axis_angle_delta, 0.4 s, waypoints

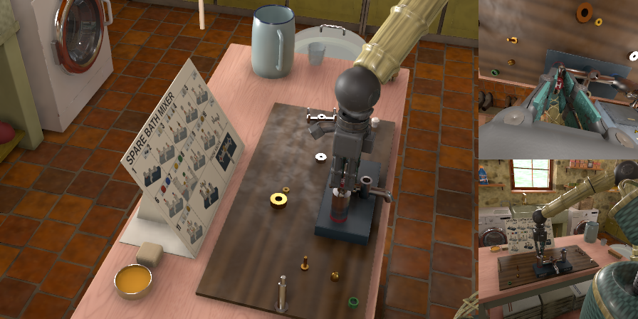R 642 17 1026, 0 0 -100, -29 -96 0, 14. Base. Camera 796 1008 1925, 6 -75 -65, -100 -7 0

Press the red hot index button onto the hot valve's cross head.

position: 0.0 0.0 -0.8; rotation: -0.13 -0.16 0.98 0.9; gripper: 0.0
base: 0.0 0.0 0.1
